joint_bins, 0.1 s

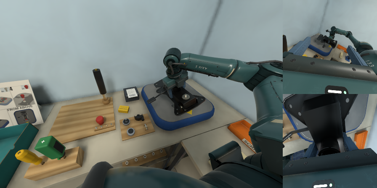R joints 95 62 -89 110 -100 110 45, 426 -361 250, -2 -36 -93, 0 -93 36, 68. L joints 43 54 7 116 -53 71 -11, 378 206 531, 25 -97 -7, -95 -25 16, 110. Torso joints 432. Base. Head -21 39. Camera 111 -31 571, 73 -27 -63, -35 -94 0

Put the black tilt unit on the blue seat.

128 126 122 115 122 121 118 136 130 128 127 127 128 128 129 255 126 128 128 128 128 128
